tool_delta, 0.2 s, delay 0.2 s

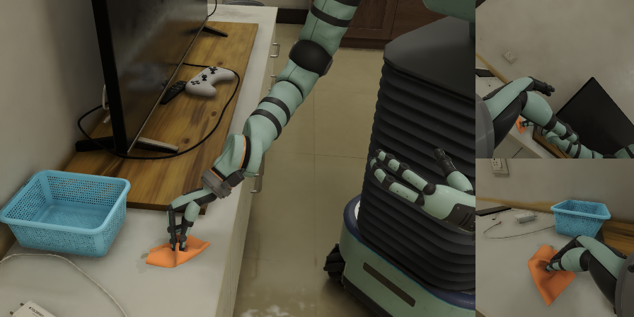R -100 611 615, -8 75 -66, -99 -1 12, 0, tips 13 38 105, 13 48 107, 5 38 52. L 227 334 498, -31 -17 93, 93 16 34, 81, tips 13 10 103, 18 -89 104, 3 -89 105. Camera 614, 1 56 83, 100 -1 0

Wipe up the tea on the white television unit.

R493540495500500500500t502524490i504476489m500500499 L500500500500500500500
